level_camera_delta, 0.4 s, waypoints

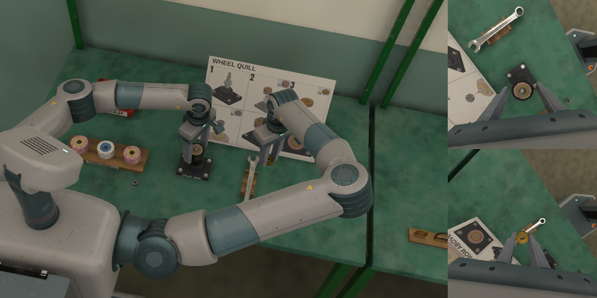R 241 1263 870, 1 100 0, -85 1 -53, 32. L 20 1340 940, 0 100 0, -58 0 -82, 76. Base. Camera 1442, 7 81 58, 100 -8 0

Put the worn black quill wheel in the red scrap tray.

R500500500500500500490 L500505500500500500472 B500500500
